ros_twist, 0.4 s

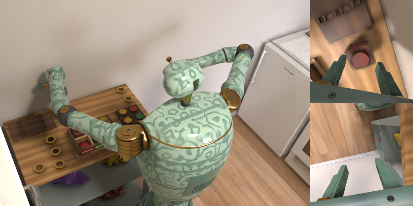R 363 -237 992, 1 1 -100, 0 100 1, 53. L 621 342 947, 1 0 -100, 81 -59 1, 56. Base. Camera -609 646 2238, 56 -42 -71, -51 -85 10

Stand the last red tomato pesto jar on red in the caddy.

right_twist: {linear: {x: 0.000, y: 0.000, z: 0.000}, angular: {x: 0.00, y: 0.00, z: 0.00}}
right_gripper: {position: 0.053}
left_twist: {linear: {x: -0.002, y: -0.001, z: -0.028}, angular: {x: 0.00, y: 0.00, z: 0.00}}
left_gripper: {position: 0.056}
cmd_vel: {linear: {x: 0.000, y: 0.000}, angular: {z: 0.000}}
